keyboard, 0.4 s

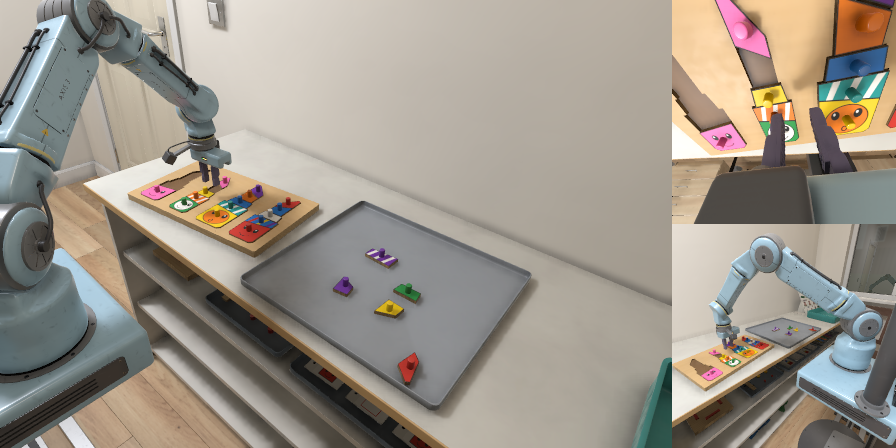R -316 558 1046, 0 100 0, 85 0 -53, 26. Base. Camera 637, 2 55 83, 100 -4 0

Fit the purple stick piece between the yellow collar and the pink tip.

> d79 r3 s73
